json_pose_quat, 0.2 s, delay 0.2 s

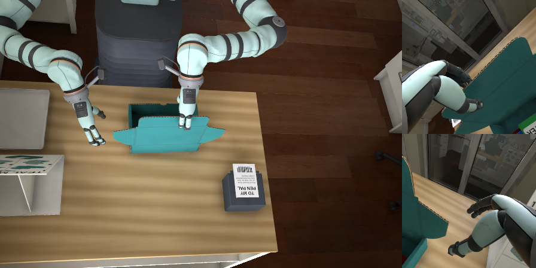R 594 -116 205, 1 45 -89, 100 -3 0, 67, tips 12 -1 104, 18 79 105, 3 79 105. L 586 104 269, 0 0 -100, -100 -4 0, 30, tips 12 -18 105, 18 -61 105, 3 -61 105. Base. Camera 1066 -64 1221, -40 21 -89, 7 98 19
{"right": {"position": [0.594, -0.116, 0.205], "rotation": [0.164, -0.698, -0.677, -0.167], "gripper": 0.067, "thumb": [0.012, -0.001, 0.104], "index": [0.018, 0.079, 0.105], "middle": [0.003, 0.079, 0.105]}, "left": {"position": [0.586, 0.104, 0.269], "rotation": [0.001, -0.721, 0.693, 0.002], "gripper": 0.030, "thumb": [0.012, -0.018, 0.105], "index": [0.018, -0.061, 0.105], "middle": [0.003, -0.061, 0.105]}, "base": [0.000, 0.000, 0.000]}

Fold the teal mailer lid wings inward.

{"left": {"position": [0.586, 0.105, 0.270], "gripper": 0.019, "thumb": [0.012, -0.024, 0.105], "index": [0.018, -0.057, 0.105], "middle": [0.003, -0.056, 0.105]}}
